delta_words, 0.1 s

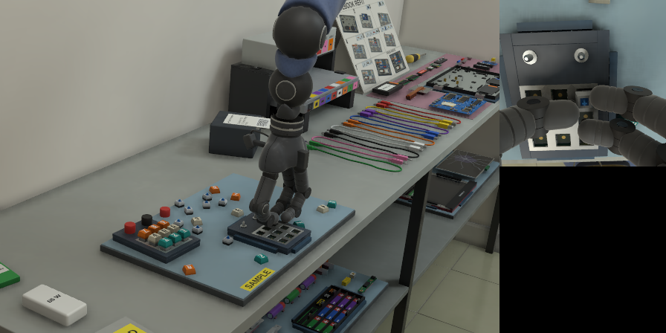R 95 614 1282, -1 100 1, 60 0 80, 3, tips 0 -15 158, 15 15 161, -15 7 158. Base. Camera 654, 3 37 93, 100 -7 0

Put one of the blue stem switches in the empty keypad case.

R down 5 tipaway 0 close 3t500504497i500493497m500500500 B500500500
